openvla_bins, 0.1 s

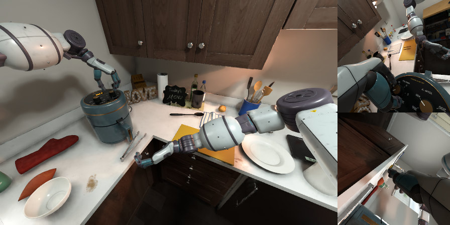R -143 191 614, -89 -28 37, -46 59 -67, 0, tips 83 118 98, 33 101 130, 7 105 137. L -353 -147 673, -6 81 58, -97 9 -23, 36, tips 24 -26 153, 29 -84 156, 6 -80 155. Base. Head 0 36. Camera 1546, 0 -81 -59

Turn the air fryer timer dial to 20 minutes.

128 128 128 128 128 128 0 128 128 128 128 128 128 128 128 128 119 129 120 132 113 115 118 128 129 128 128 127 128 128 126 128 128 128 128 128 128
